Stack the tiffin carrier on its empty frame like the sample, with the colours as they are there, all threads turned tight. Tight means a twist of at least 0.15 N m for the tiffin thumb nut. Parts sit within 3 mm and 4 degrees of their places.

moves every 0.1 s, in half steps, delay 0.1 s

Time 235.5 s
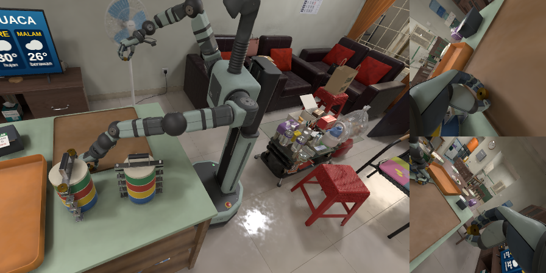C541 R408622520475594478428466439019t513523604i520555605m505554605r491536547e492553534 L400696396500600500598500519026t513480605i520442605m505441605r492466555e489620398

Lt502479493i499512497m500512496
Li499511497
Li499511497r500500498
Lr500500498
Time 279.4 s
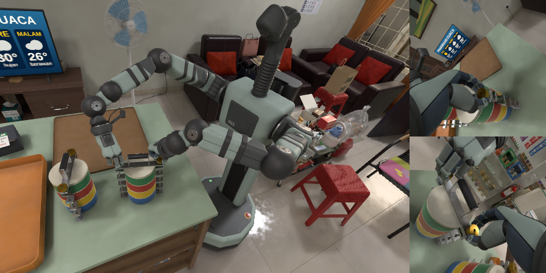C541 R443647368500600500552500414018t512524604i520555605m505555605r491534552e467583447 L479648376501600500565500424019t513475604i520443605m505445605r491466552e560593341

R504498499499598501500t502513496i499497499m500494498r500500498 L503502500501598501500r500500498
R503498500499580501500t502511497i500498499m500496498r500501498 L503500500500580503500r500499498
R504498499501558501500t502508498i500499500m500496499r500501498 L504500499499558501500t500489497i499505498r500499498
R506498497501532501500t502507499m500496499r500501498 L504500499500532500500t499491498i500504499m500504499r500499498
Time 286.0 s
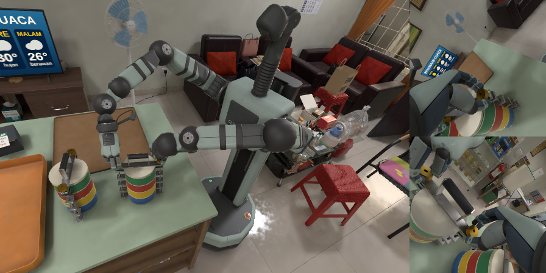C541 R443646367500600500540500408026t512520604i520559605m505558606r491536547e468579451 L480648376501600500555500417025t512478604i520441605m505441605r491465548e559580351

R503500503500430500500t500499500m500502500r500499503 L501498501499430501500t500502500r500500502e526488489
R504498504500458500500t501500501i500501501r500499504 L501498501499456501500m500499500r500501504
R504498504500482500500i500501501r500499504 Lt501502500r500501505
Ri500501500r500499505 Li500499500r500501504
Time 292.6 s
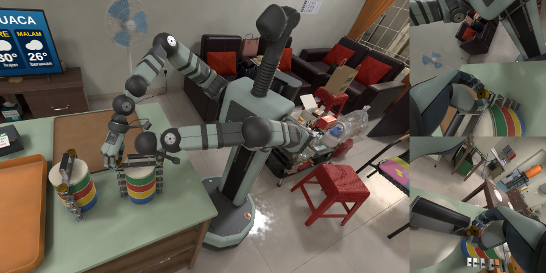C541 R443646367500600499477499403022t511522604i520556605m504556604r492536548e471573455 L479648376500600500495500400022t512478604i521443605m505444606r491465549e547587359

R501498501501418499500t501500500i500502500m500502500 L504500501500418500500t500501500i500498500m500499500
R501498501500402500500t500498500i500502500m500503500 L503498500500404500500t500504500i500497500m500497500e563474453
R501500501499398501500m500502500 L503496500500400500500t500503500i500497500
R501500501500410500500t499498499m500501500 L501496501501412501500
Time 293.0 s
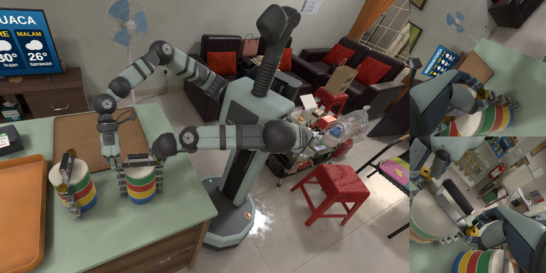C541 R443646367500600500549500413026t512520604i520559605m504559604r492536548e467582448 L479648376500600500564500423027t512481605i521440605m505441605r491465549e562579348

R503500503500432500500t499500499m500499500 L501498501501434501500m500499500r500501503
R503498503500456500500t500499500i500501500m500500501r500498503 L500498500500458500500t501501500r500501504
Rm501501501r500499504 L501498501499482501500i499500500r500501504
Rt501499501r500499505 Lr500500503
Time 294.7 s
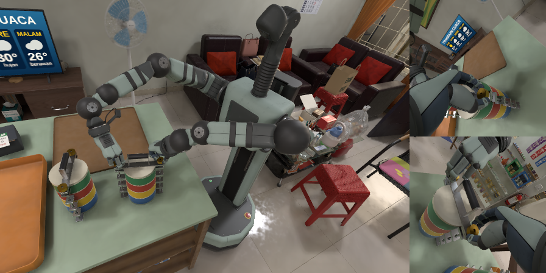C541 R443647368501600501565500424018t513525604i520556604m506556605r492534553e467588442 L479648376501600501577500436018t514476604i519445605m506445605r491466552e565577348

R506498500500596500500r500500498e504458555 L503498500499594501500t499492498i500504499m499504499r500500498
R504498499500600500500t502513497i500496499r500500498 L501500499500598503500t499493498i500503499r500499498
R503498500501590501500t502511497i500497499m500494498r500500498 L501498499501588501500t498494499m500503499r500499498
R503498500501568501500t502509497i500498499m501495498r500500498 L503498500500568500500t498495499i500503499
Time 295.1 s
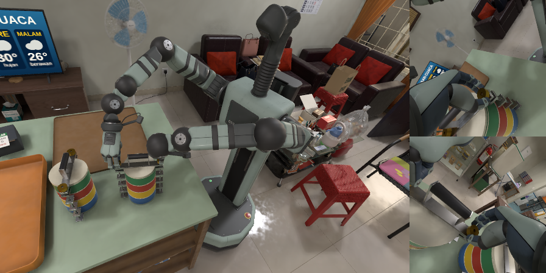C541 R443647368501600500498500400018t512524604i520555605m505556605r492534551e468577454 L479648376500600501517501402019t514476604i520445605m505445605r491465549e554582353

R504498499500542503500t501507498i500498499m501496498r500501498 L503500500500544500500r500499499
R504498499499518501500t501505499i500499500m500497499 L503498500500518500500t498496499
R506498500500504500500m500496499r500501499 Lt497496499m500503499r500500501
Rt502507499m500495499r500501500
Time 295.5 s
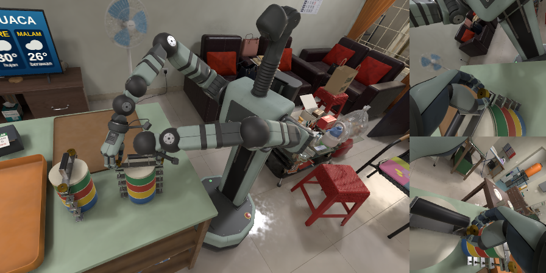C541 R443647368500600500471500404020t512524604i520556605m505556605r492535548e471573455 L479648376500600501490501401019t514477604i520445605m505445605r491464548e546588360

hold
R503498500t501503499m500497499 Lt499498500i500501500m500501500
R503498500500502500500t500499500i500500499m499500500r500499500 L503498500500500500500t501500500i499500500m500501500r500500499
R503500500500490500500i500501500m500501500 L503498500500490500500i500499500m500499500
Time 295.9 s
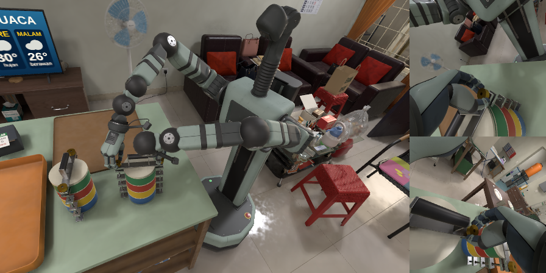C541 R443647368500600500471500404021t512523604i520556605m505557606r492535548e471573455 L479648376500600501490501401020t514477605i520444606m505444606r491465549e546588360

R503498500500468500500t500499500 L503500500500468500500t500501500
R503498500500444500500i500502501m500501500 L506500500500442500500i500499500m500499500
R503498500500418500500t500499500i500502500m500502500 L506500500500418500500t500502500i500499500m500499500
R501498501500402500500t500497500i500503500m500503500 L504498499500406500500t500504500i500496500m500496500e561476451
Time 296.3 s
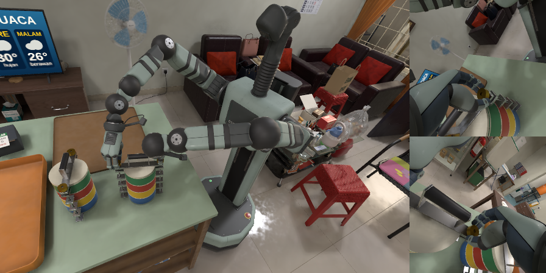C541 R443646368500600500513500401024t512521605i520558605m505558606r492534548e469577453 L479648376500600500531500405023t514478605i520443606m505443606r491465548e555582353

R500498500499398499500t500497500i500502500 L504496501500402500500
R503500500499410499500r500500502 L504498501500412500500i500498500r500500501
R503500503500432500500r500500504 L503498500500434500500t499501500r500501504
R504498504500458500500r500499505 L501498501500458500500r500501505
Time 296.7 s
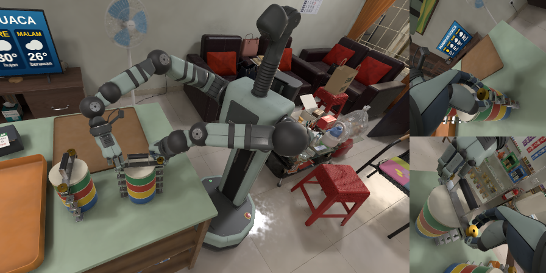C541 R443647367500600500568500426029t512519605i520560605m505560606r492534549e467585444 L480648376501600501579500439030t514482605i520439606m505439606r491465549e564578347

R504498504501482499500r500500504 L501498501499482501500r500501505
Rr500500503
Lr500500502
hold
R503498500499500501500t500504500i500496500m500495499r500500501 L503498500501500501500t499496500i500504500m500504500r500500501
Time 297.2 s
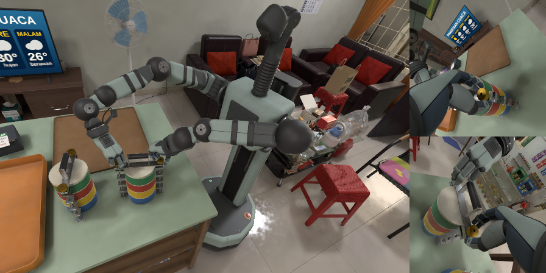C541 R443647368501600501577500436029t512519605i520560605m505561606r492534555e467590439 L479648376500600500586500450030t513482605i520440606m505439606r491466555e566576347

R503498500i500498500m500497499 L501498501501498501500t500494500i500506500m500506500
Rt501512497i499494499m500494498r500500499 Lt500497499i499502499m500502499
Rt500502500i500498500m500498500r500499500 Lt501489497i499506498m500506498r500500499
Rt501506499i500497500m500498500r500500499 L504498501500502500500t501487496i499507498m500506497r500500497
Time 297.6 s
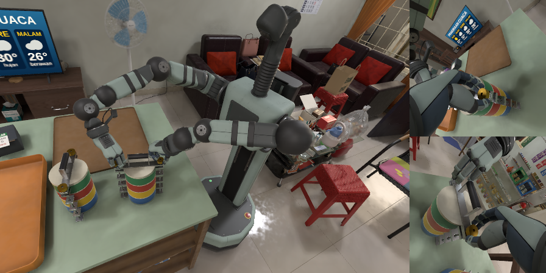C541 R443647368500600500577500436020t512523604i520556605m505556604r492534555e467590439 L479648376500600501587501450022t513478604i520443605m505443605r491466555e566577347

Rt502513496i499493498m500495498r500500498 L504498501500500500500t501482495i499509498m500508497
R504498501500510500500t502519494i499491497m499492497 L503498500500510500500t502480494i499510498m500508497
R504498501500532500500t502516495i499493498m499494498r500500498 L503498500500532500500t502481494i499510497r500500498
R506498500501558501500i499493498r500500498 L503498500500556500500t502483495m500507498r500500498
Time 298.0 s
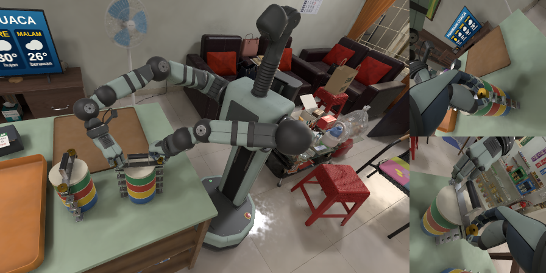C541 R443647367500600500575500434018t512524604i520555605m505555604r492534553e467589440 L479648376500600501585500447018t513475604i520444605m505445604r491466553e566577347

R506498500501584501500t503513497m500495499r500500498 L503498500499580501500t501487496i499508498m500506498r500500498
R506498500499598501500t502512497i499494499m500496499r500500498e504456558 L503500500499596501500t501489497i499506499m500504499r500500498
R506498500499602501500t502511497i499495499m500497499r500500498 L503500500500600500500t501491498i499505499m500503499r500499498
R506498500501590501500t503510497i499497499m500498499r500500498 L503500500500588500500t501493498i499504499m500502499r500499498
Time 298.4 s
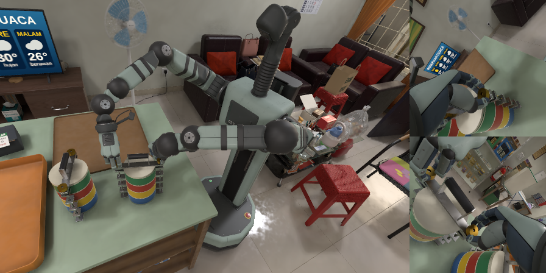C541 R443647368500600500526500403018t511524604i520555605m505554605r492534551e468579452 L479648376500600500543500410018t513475604i521444605m505445605r491466550e558581351

R506500500501570501500t503508498r500501498 L504500499500568500500t500495499r500499498
R506500497499544501500t503506498i499497499m500498499 L506500500500542500500t500496499i499503499m500501500r500499499
R506498497500518500500t503507498 L506500500500518500500i499504499
R504498499500504500500t503510498i500496499m500497499r500501499 Lt500494499
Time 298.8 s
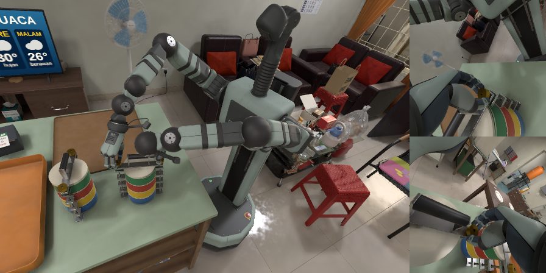C541 R443647368500600500471500404019t512523604i519555605m505555604r492535548e471573455 L479648376500600500491500400019t514476604i520444605m505445605r491465548e546587360

Rt503512497i500494499m500496499 Lt500494498i499505499m500503499
Rt503513497m500495499r500501499
Rt501506498i499497499m500498499 Lt500497499i500502499m500501499
R506498497500502500500t500499500i499500500m500500499r500499501 Lt500500501i501500500m500499500
R504498499500490500500i500501500m500501500r500499501 L504498499500490500500i500499500
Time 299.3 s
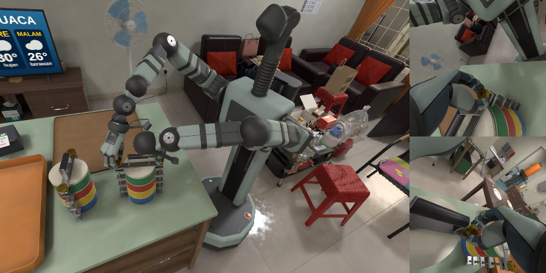C541 R443647368500600500471500404019t512524604i520555605m505555605r492536547e471573455 L479648377500600500490500400019t513476604i520444605m505445605r491464548e546587360

R506498500500468500500t500499500i500501500m500501500 L504498499500470500500t500501500i500499500m500499500
R504500501500442500500t501500500i500502500m500502500 L506498500500444500500i500499500m500499500
R501500501500418500500t501499500i500502500m500502500 L504498501500420500500t500502499i500498500m500498500
R500498500500404500500t501498500i500503500m500503500 L504498501500406500500t501504500i500497500m500497500e564480448
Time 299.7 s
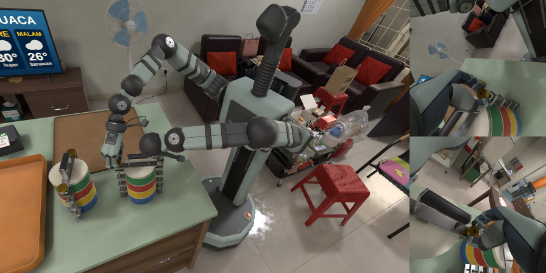C541 R443647367500600500503500400023t512521604i520557605m505557604r492535548e468577454 L479648376501600500522500402023t513478605i520442605m505443605r491464548e555582353

R500498500500398500500t500498500i500502500m500502500 L504498501500400500500t501503500
R503498500500410500500 L504498499500412500500t500502500m500498500r500501503
R503498503500430500500 L501498499500434503500t499501500r500501504
R503498506500456500500t500499500i500501500r500499503 L501498501500458503500r500501505
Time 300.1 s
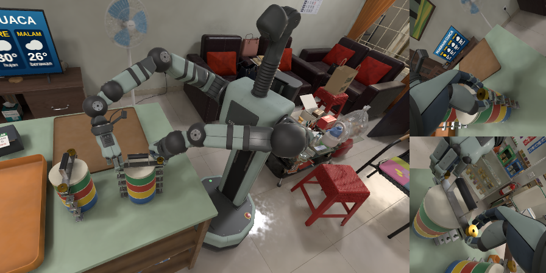C541 R443647367500600500562500422027t512520604i520559605m505559604r492535548e467585444 L480648376501600501575500434028t514481604i520439605m505440605r491465549e564579347

Rm500501501r500499505 L503498503500482500500r500501504
L501498501r500501503
R504498501500500500500r500500504
Lr500500501
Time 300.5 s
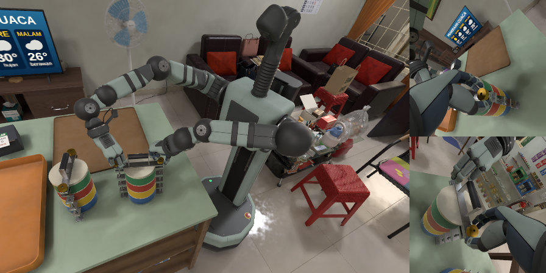C541 R443647368500600499576500435029t512519604i520560605m505560605r492534553e467590440 L479648376500600501586500450029t513482604i520439605m505440605r492466554e566577346

Rr500500502 Lr500500501
R503498500503500500500t501503500i500497500m501496500 Lt500497500i500503500m500503500
Rt501504500i500495500m501495500 L503500500499498501500t500495500i500505500m500505500
Rt500504500
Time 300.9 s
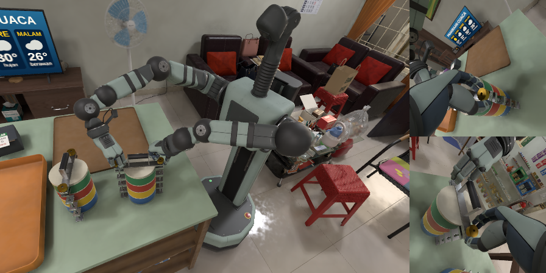C541 R443647367500600500577500436028t512519604i520559605m505559605r492534555e467590439 L479648376500600501586500449028t513481604i520440605m505440605r491466555e566578346

R504500501t500503499i500499499m500498499 L503498500500500500500i500502500m500501500
Rt501510498i499496499m499495498r500500498 Lt501489497i499505498m500504498r500500498
Rt502517495i499492498m499492497 Lt501482494i499509497m500508497
R504498501500510500500t502520493i499490497m499491496r500500497 L503498500500510500500t501482494r500500497
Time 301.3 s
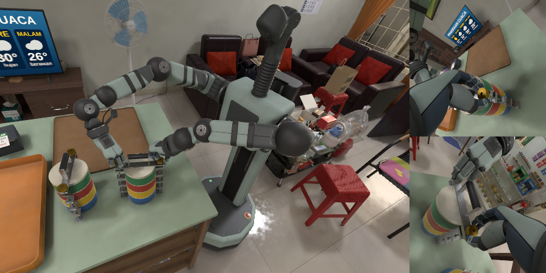C541 R443647367500600501577501436021t513523604i520556605m505556605r492534555e467590439 L479648376500600500587500450020t513477604i520444605m505444605r491466555e566577346

R504498501500530500500t502518494m500492497 L503498500499530501500m499508498
R504498501500558500500r500500498 L503498503499556501500t501484495m499507498r500500498
R504498501501582501500t502516495i499492498r500500498 L503498503500582500500t500491498i499506499m500504499r500500498
R506498500500596503500t503515496i499493499m500494499r500500498e504456555 L501498501500596500500t500492498i499505499m500503499r500500498
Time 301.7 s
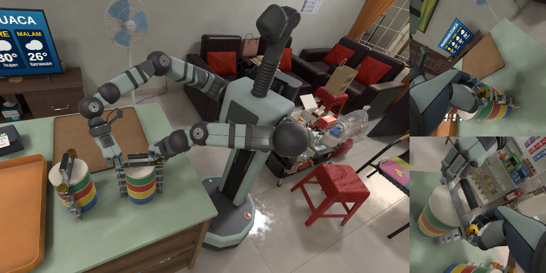C541 R443647367500600501559500419017t511524604i520555605m505554604r492534552e467585445 L479648376500600500573500431018t513475604i520444605m505446605r492466552e564579347

R506498500500600503500t503513497i499494499m500495499r500500498 L503500500500598500500r500500498
R506498500501588501500t504512497i499495499m500496499r500500498 L504500501500588500500r500499498
R506500500500568500500t504508498i499496499m500497499r500501498 L506498500500568500500r500499498
R506500500499544501500t504506499i499498499m500498499 L506498500500542500500m500502499r500499498
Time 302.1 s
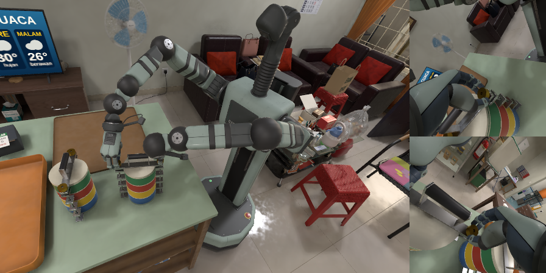C541 R443647368500600501486501401018t511524604i520555605m505554605r492534549e470574455 L479648376500600500503500400019t513476604i520444605m505445605r491466549e548586358

Rt504504499m500499499r500501499 L506498500500518500500t500493498i499504499
Rt503503499i499498499r500501500 Lt500495499i499503500m501501500r500499499
Rt503504499r500500501
Rt503508498i499496499m500497499r500500501 Li500504499m500502499r500499500
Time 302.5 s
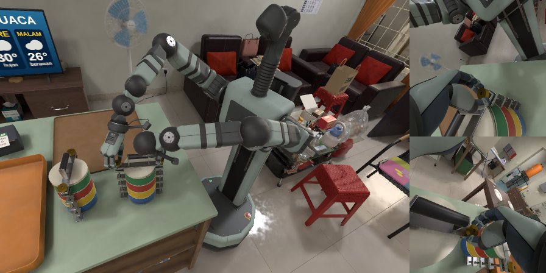C541 R443647368500600500473500404019t512523604i520556605m505555605r492535548e471574455 L479648376500600500490500401019t513476604i520444605m505445605r491465548e546587360

Rt502504500i500498500m500498500 L506500500t500497499i500502499m500501499
R504498499500502500500t500500501i501500500m500500501r500500499 Lt500499500i500500499m499500500r500501500
R504498499500492500500t500499500i500501500m500501500 L504498499500490500500t500501500i500499500m500499500r500501500
R506500500500470500500 L504498499500470500500i500499500m500499500
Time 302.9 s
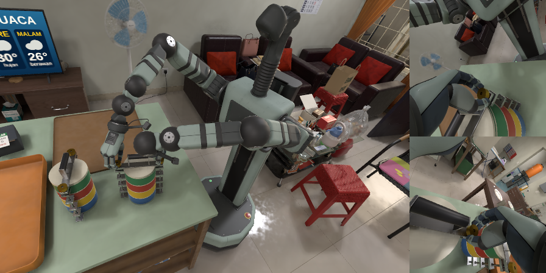C541 R443647368500600500472500404020t511523605i520556605m505555605r492535549e471574455 L479648376500600500490500400020t513477604i520443605m505444605r491464547e546587360

R503500500501442499500t500499499i500502500m500502499 L506500500500444500500t500501500i500499500m500499500
R503498500501418499500t500499500i500502500 L504498501500418500500t500501500i500498500m500499500
R503498500500404500500t500497500i500502500m500503500 L503498500500406500500t500503500i500497500m500497500e563480450
R500498500499400499500t500497500i500501500m500502500 L503498500501402501500m500497500
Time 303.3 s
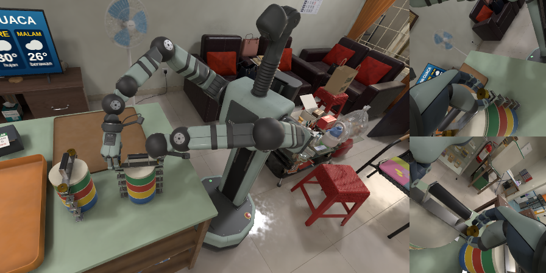C541 R443647367500600501513501401024t512521604i520558605m505557605r492535548e468578453 L479648376500600500531500405023t513478604i520442605m505442605r491465547e555582353

R500498500499412499500 L503498500501412501500r500500502
R503498503500432500500m500501500r500499503 L503496500500432500500t500502500r500501505
R504498504500456500500t501500500i500501500r500499505 L501498501499458501500
L501498501499482501500r500501505
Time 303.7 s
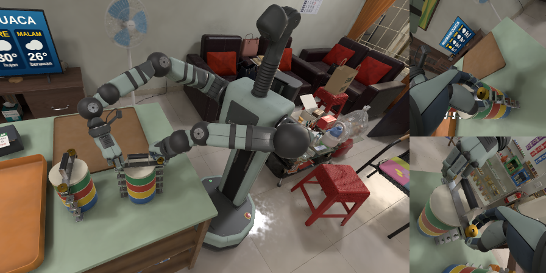C541 R443647367500600501574501433028t511518604i520559605m505559605r492534549e467590439 L479648376500600500584500446029t513481604i520439605m505440605r492466551e566578346

Rm500501500r500500504
Rr500500503 Lr500500503
hold
R503498503500500500500t500503500i500498500m500497500 Lt500497500i500503500m500503500
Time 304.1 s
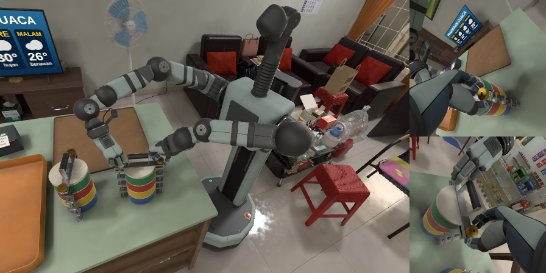C541 R443647367500600500576500436029t512518604i520560605m505560605r492534555e467590439 L479648376500600500586500450030t513482604i520439605m505439605r492466555e566577347

R503498503500498500500t500504500i500496500m500496500r500500501 L503500503501500499500t500495500i500504500m500505500
Rt500504500 Li500504500
Rt501500500i500501500m500501500 Lt500498500i500501500m500501500
Rt501508498i500497499m500497499r500500499 Lt501491497i499504499m500504498r500500498
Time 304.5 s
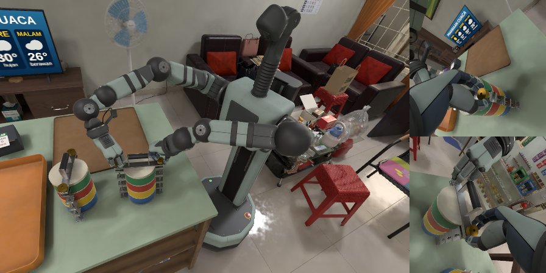C541 R443647368500600500577500436023t513522604i520558605m505558605r492534556e467590439 L479648376501600501587500450022t513478604i520443605m505443605r492466556e566578347

Rt502516495i499492498m500493497r500500497 Lt502483495i499508498m500507497
R504498501500512500500t502520494i499490498m500491497 L503498500499510501500t502481493i499509497m500509496r500500497
R504498501500532500500r500500498 L503498500500530503500t501481494i499510498m500510497
R504498501500558500500t502519494m500492498r500500498 L503498500501558501500t501482494r500500498
R506498500501584501500t502517495r500500498 L501498501500582500500t500483494m500509497r500500498
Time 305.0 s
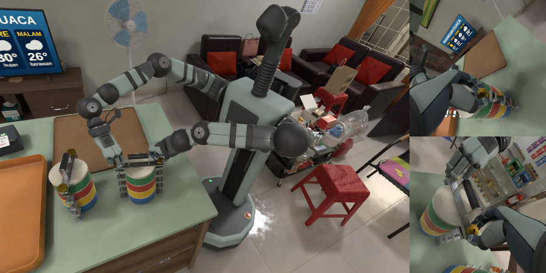C541 R443647368500600501565500424018t513525604i520555605m505555604r492534553e467588442 L479648376500600500577500436018t514475604i520444605m505445605r492466552e565578346

R506498500501598501500i499493498r500500498e505456557 L501500501500596500500t500485495i499508497m500508497r500500498
R504500501500602503500t502516495i499494498m499493498r500500498 L503500500499600501500t500488496i499505498m500505498r500500498
R504500501500590503500t502514496i499496499m499494498r500500498 L503498500499590501500t499490497i499504498m500504498r500500498
R504498499500570500500t502511497m499495498r500501498 L503498500500570500500t499492498i499504499r500499498
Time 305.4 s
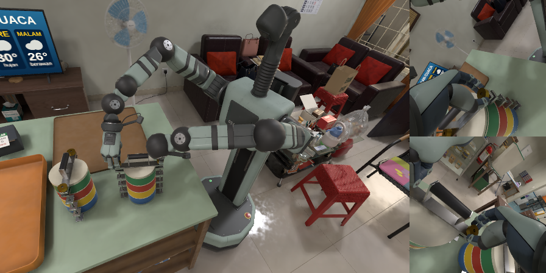C541 R443647368500600501490501400018t512525604i520555605m505556605r492534550e469575455 L479648376500600500509500400018t514475604i520444605m505444605r492466550e550585356

R504500499500544500500t502509497i499497499m500496498r500501498 L504498499500544500500r500499498
R504498499501518501500t502509498m500496499 L504498499500518500500t499490497i500505499m500505498
R503498500501504501500t502508498r500501499 Lm500506498r500499499
Rt502510497i500496499m500495498r500501499 Lt499489497i499507498m500507498r500499499
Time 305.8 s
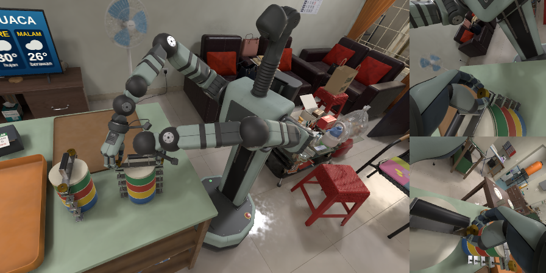C541 R443647368500600501470501405019t512524604i520555605m505556605r492535548e471574455 L479648376500600500488500401019t514475604i520444605m505444605r492465548e546588360

Rt502511497 Lr500499499
Rt501506499i500498500m500497500 L504498501500500500500t499495499i499503499m500504499
R503500500500502500500t500499500i499500500m500500501r500499501 Lt501500500i501500500m500500499r500501501
R503500500500490500500i499501500m500501500 L503498500500490500500t500501500i500499500m500499500r500501501
R503500500500468500500t500499500 L503500500500470500500i500499500m500499500
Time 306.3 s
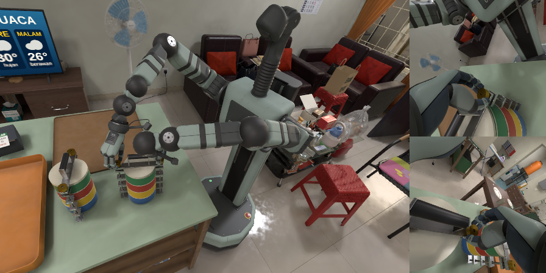C541 R443647368500600501471501404021t512523604i520556605m505556605r492535548e471573455 L479648376500600500489500401020t514477604i520444605m505443605r492465547e546588360

R503498500499442499500i500501500m500501500 L504500501500444500500i500499500m500499500
R503498500499416499500t500499500i500502500m500502500 L506498500500418500500t500501500i500498500m500498500
R501498499500402500500t499498500m500503500 L506498500500404500500t500502500i500497500e566480444
R503498500500398500500m500502500 L504498501500400500500t501502500i500498500
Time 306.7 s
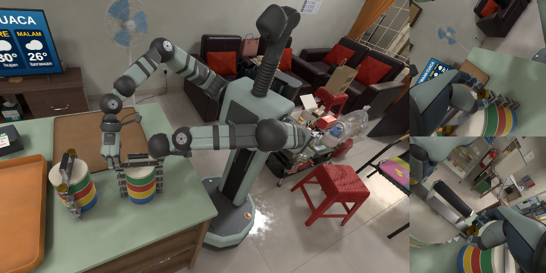C541 R443647367500600501531501405025t513521604i519558605m505559605r492535548e468580451 L479648377501600500547500412025t513479604i520441605m505441605r492465548e559582350

R503498503499408499500t500498500r500500501 L503498500500410500500
R503498503499430499500 L503498500501432501500t500502500m500499500r500501503
R503500503500458500500t500499500r500500502 L501498501500458503500r500501505
R504500504501482499500t500499500i500501500m500501500r500499504 L501498501499482501500t499502500
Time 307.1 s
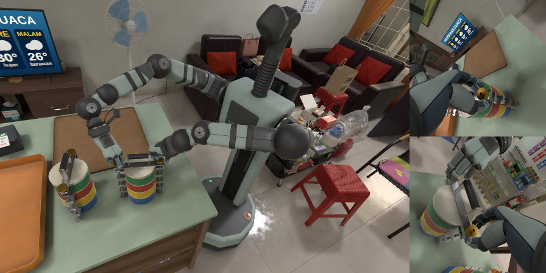C541 R443647367500600500574500433027t512520604i519559605m505560605r492535549e467588441 L480648376500600501584500446027t514480604i520440605m505440605r492466549e565579346

Rt500499500r500499504 Lm500499500r500500504
Ri501502500r500499504 Lr500500503
R503498500r500500503
hold
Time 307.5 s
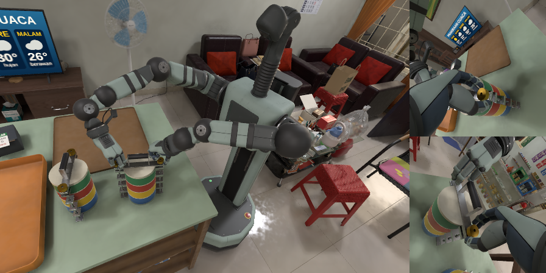C541 R443647368501600501577500436029t512519604i520560605m505560605r492534554e467591439 L479648376500600500586500449029t513482604i520440605m505439605r492466554e566578346

Lr500500501
R504498501499500501500t500503500i500497500m500497500 Lt500497500i500502500m500503500
R506498500t500505500i500496500m500495500 L503498500501498499500t500496500i500504500m500505500
R503498500500500503500i500496500 Lt500496500
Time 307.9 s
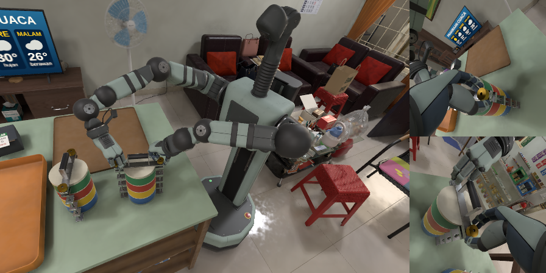C541 R443647367500600500577500436025t512521604i520558605m505558605r492534555e467590439 L479648376500600501586500450025t513480604i520442605m505442605r492466556e566578346

R503498500t500501500i500499500m500499500 L501498501500500500500t500499500i499500500m500501500
Rt501509497i499496499m500497498r500500499 Lt501490498i499504499m500504499r500500498
Rt502517495i499493498m500493497r500500497 Lt501481494i499508498m500508497
R504498501500510500500t502519494i499491498m500492497 L503498500500510500500t502480494i499509498m500508497r500500497
R506498503500530500500t502520493i499490497m500492497 L503498500500532500500t502482494
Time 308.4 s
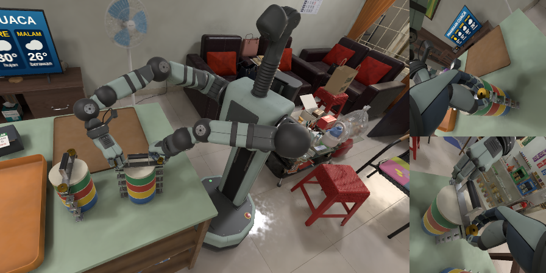C541 R443647367499600500577501436018t513524604i520556605m505555604r492534554e467590439 L479648376501600501586500450018t513476604i520444605m505445605r492466554e566578346

R506498503500558500500t502519494m500493498r500500498 L503498500499558501500i499510497m500508497r500500498
R506498500499584501500t503517494i498492498r500500498 L501498501499580501500t501485496i499509498m500507498r500500498
R507498501499598501500t504515495i498494498m499494498r500500498e504456558 L501498501501594501500t500487496i499508498m500506498r500500498
R507498501500602500500t504514496i499495499m499496499r500500498 L503500500501600501500t500488496i499507498m500505498r500500498
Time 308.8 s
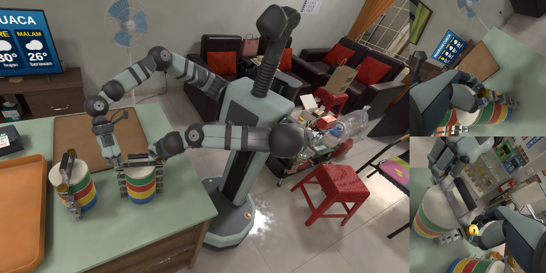C541 R443647367499600500535500406017t511524604i520554605m505554604r492534551e468579452 L479648376501600500551500414018t514476604i520445605m505446605r492466551e557582350

R506498500500590500500t504512497i499496499r500500498 L503500500500588500500t500490497i499505499m500503499r500500498
R506498500500570503500t504510497m500496499r500501498 L506498500500568500500t499493498i499504499m500502499r500499498
R507498499500544503500t504509498m500497499 L506498500500542500500r500499498
R507498499500518500500i500496499r500501499 L506500500500518500500t499494498
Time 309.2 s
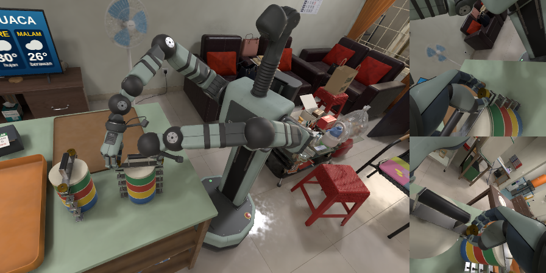C541 R443647368499600500476500403018t512524604i519556605m505554605r492535548e471573455 L479648376500600501494501400019t514476604i520444605m505445605r492465549e546587359

Rt503508498r500501499 Lr500499499
R504498499500500500500 Lt500493498r500499499
Lt500491498i500505499m500504499
L504498499t500489497i500506498
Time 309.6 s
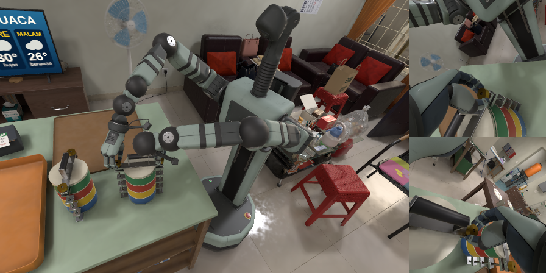C541 R443647368499600500472500404018t512524604i520556605m505555605r492536547e471573455 L479648376500600501489501401019t513476604i520444605m505445605r492464547e546588360

Rt502506498i499497499m500498499 Lt500491498i500505499
R506498500500502500500t501502500i500499500m500499500 Lt500498500i499502500m500501500
R506498500500498500500t500499500i500501500m500501500 L506498500500498500500t500501500i499500500m500500499
R506498500500480500500 L506498500500480500500t500501500i499499500m500499500
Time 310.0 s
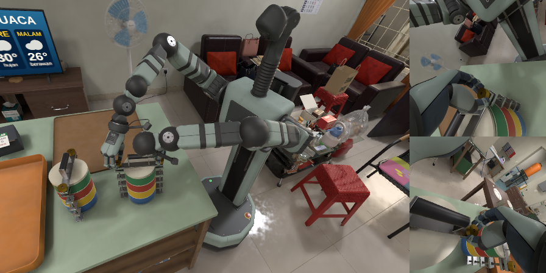C541 R443647368499600500472500404020t511523604i520556605m505555605r492536547e471573455 L479648376501600501490501400020t513477604i520443605m505444605r492464547e546588360

R504500499500456500500i500501500m500501500 L504500499500456500500t500501500
R503498500501430499500t501499500i500501500m500501500 L504500499500430500500t500501500i500499500m500499500
R503498500501410499500t500497500i500503500m500503500 L504498501500410500500t500503500i500497500m500497500
R501498499500400500500t500497500i500502500m500503500 L504498501500402500500e561484448
